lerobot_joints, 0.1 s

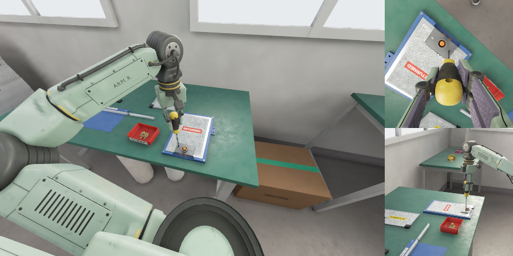R joints -89 106 65 118 -117 -103 -74, 563 165 189, 0 0 -100, -62 79 0, 31. Torso joints 562. Base. Head 13 47. Camera 233 18 531, 67 16 -73, 23 -97 0
{"j1.pos": -89.2, "j2.pos": 106.2, "j3.pos": 64.6, "j4.pos": 117.9, "j5.pos": -116.7, "j6.pos": -103.4, "j7.pos": -73.8, "grip.pos": 26, "t1.pos": 561.7, "forward.pos": 0.0, "left.pos": 0.0, "turn_left.pos": 0.0, "pan.pos": 13.3, "tilt.pos": 46.9}

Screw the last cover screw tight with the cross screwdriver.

{"j1.pos": -89.0, "j2.pos": 106.2, "j3.pos": 64.9, "j4.pos": 118.1, "j5.pos": -116.7, "j6.pos": -103.1, "j7.pos": -46.0, "grip.pos": 18, "t1.pos": 560.4, "forward.pos": 0.0, "left.pos": 0.0, "turn_left.pos": 0.0, "pan.pos": 13.3, "tilt.pos": 46.9}
